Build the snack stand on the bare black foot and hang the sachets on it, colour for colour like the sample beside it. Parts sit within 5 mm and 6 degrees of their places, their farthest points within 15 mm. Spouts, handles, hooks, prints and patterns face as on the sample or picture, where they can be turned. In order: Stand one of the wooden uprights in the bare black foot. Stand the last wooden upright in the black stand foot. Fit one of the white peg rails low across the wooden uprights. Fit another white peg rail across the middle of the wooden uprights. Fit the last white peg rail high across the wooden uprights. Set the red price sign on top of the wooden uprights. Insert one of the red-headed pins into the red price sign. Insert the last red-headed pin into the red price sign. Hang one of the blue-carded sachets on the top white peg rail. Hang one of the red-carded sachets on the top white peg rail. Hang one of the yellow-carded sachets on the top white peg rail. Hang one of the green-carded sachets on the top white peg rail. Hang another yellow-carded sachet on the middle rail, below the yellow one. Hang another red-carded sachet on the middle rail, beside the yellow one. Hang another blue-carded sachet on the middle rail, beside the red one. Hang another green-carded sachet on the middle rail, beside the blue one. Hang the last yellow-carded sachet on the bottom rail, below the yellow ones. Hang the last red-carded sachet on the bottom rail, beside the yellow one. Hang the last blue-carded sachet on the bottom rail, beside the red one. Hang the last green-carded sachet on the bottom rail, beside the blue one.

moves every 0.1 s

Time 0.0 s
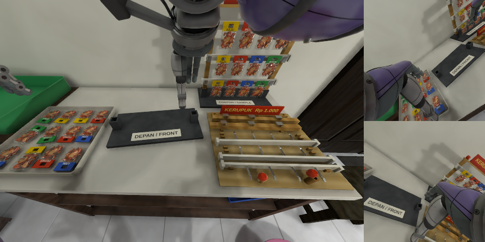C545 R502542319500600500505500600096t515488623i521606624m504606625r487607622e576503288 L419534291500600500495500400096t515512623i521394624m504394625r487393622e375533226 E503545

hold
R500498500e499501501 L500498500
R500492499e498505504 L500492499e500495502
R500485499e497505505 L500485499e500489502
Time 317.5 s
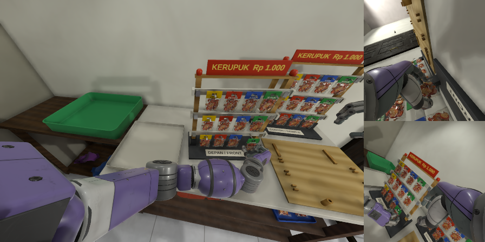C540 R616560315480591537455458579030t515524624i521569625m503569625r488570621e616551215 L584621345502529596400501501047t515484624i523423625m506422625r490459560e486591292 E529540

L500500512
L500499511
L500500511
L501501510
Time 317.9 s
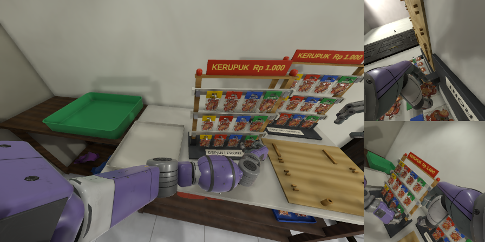C540 R616560315480591537455458579030t515524624i521569625m503569625r488570621e616551215 L584621350502529596400501501047t515484624i523423625m506422625r490459560e487590294 E529540

L501503508
L501502505
hold
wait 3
L500501500t500497500i500502500
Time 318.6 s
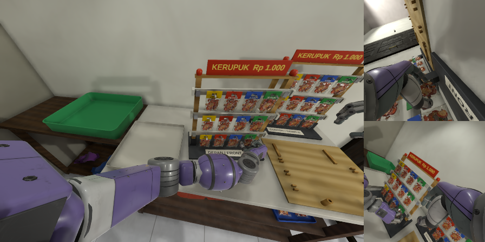C540 R616560315480591537455458579030t515524624i521569625m503569625r488570621e616551215 L584622352502529596400501501047t515484624i523423625m506422625r490459560e487589294 E529540

Lt500499500i500501500m500501500
Lt500501500i500499500m500499500
Lt500501500i500498500m500498500
Lt500502500i500498500m500497500
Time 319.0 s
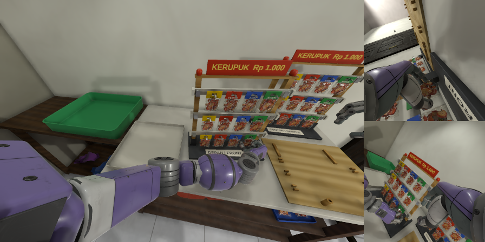C540 R616560315480591537455458579030t515524624i521569625m503569625r488570621e616551215 L584622352502529596400501501049t515485624i524422625m506421625r490459560e488589294 E529540

Lt500503500i500497500m500497500
Lt500503500i500497500m500497500
Li500497500r500501502
Lr500501504
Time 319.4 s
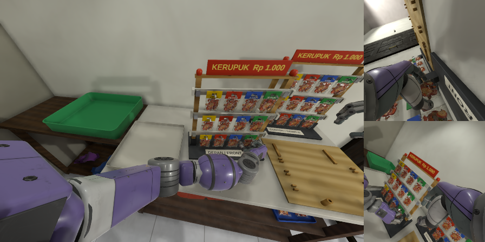C540 R616560315480591537455458579030t515524624i521569625m503569625r488570621e616551215 L584622352502529596400501501055t514488624i524418625m506418625r490459561e488589294 E529540

Lr500501504
L500500498r500500503
L500499492r500500502
L500499483
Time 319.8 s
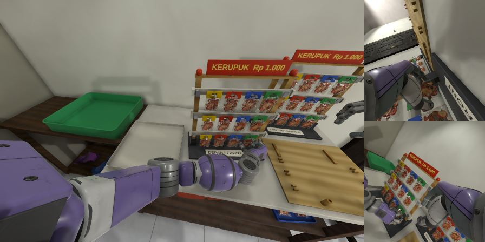C540 R616560315480591537455458579030t515524624i521569625m503569625r488570621e616551215 L584622350502529596400502501056t514489624i524418625m506417625r490460565e487589294 E529540

L499498472r500500501
L498497464
L493496459e490512492
L488496458
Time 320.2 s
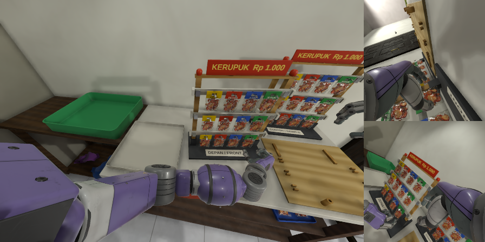C540 R616560315479591537455458579030t515524624i521569625m503569625r488570621e616551215 L583621336502529596400502501056t514489624i524418625m506417625r490460566e484594290 E529540

L485497460
L485497465
L488498475500500500500
L493499484
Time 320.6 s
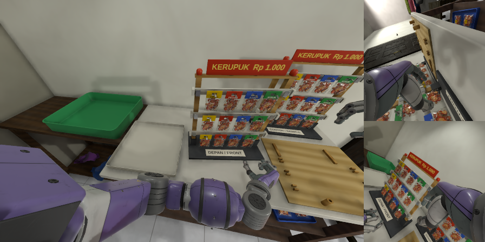C540 R616559315479591537455458579030t515524624i521569625m503569625r488570621e616551215 L577619321502529596400502502056t514489624i524418625m506417625r490460566e478599286 E529540

L496500492
L499500497
hold
hold
